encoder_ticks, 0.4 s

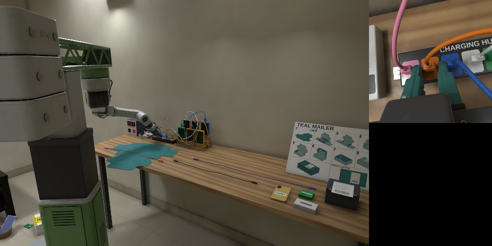R joints -24 72 100 69 -63 -35 -19, 966 -230 52, 52 -39 -76, -61 -80 0, 23. Torso joints 438. Base. Camera -946 -432 626, 97 -1 -25, -2 -100 -3
1779,2863,3187,2829,1330,1645,1831,23,438,0,0,2048

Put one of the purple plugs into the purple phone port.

1741,2892,3196,2909,1352,1617,1779,23,439,0,0,2048
